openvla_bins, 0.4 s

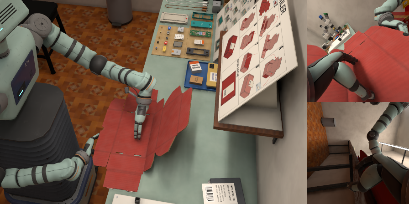R -215 187 1405, 73 8 68, -5 -98 17, 39, tips 13 13 104, 17 65 105, 4 65 105. L -66 110 1375, -10 67 74, 5 -74 67, 81, tips 13 10 102, 18 -89 104, 4 -90 105. Base. Camera 1935, -1 -64 -76

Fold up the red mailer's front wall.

129 128 127 128 128 128 124 128 128 128 128 128 128 128 128 128 128 128 128 127 128 128 225 129 125 129 128 128 128 128 128 128 128 128 128
